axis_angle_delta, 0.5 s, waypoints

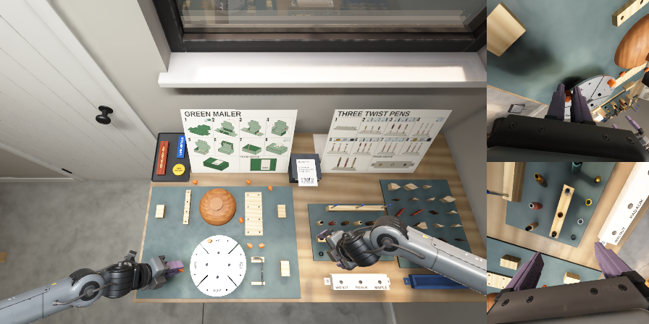R 219 -299 990, 0 0 -100, -86 -51 0, 94. L 159 230 948, 10 -53 -84, 66 -60 45, 16. Base. Head 0 69. Camera 216 0 1813, 36 0 -93, 0 -100 0

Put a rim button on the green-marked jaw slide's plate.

right position: 0.0 0.0 0.0
left position: 1.8 -2.5 1.3; rotation: -0.09 -0.75 -0.66 54.5; gripper: 0.0
